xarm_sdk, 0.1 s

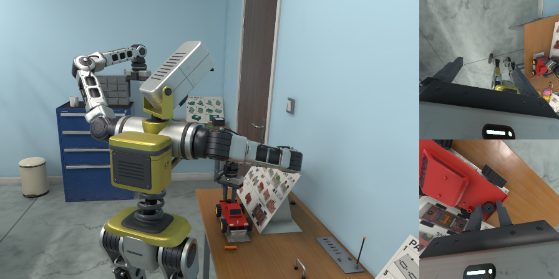R 362 -187 87, 0 0 -100, 25 97 0, 32. L 420 312 518, 0 0 -100, 0 -100 0, 110. Base. Camera -852 -499 721, 91 31 -27, 34 -94 4
right.set_servo_cartesian([361.6, -186.9, 87.4, 179.8, -0.1, 165.6])
right.set_gripper_position(245)
left.set_servo_cartesian([420.5, 312.0, 518.0, -180.0, 0.0, 0.0])
left.set_gripper_position(850)
base.move(0.0, 0.0, 0.0)

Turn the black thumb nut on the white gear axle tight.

right.set_servo_cartesian([361.8, -187.1, 87.7, 179.9, 0.1, 194.6])
left.set_servo_cartesian([420.5, 312.1, 518.1, -180.0, 0.0, 0.0])
base.move(-0.2, 0.0, 0.0)
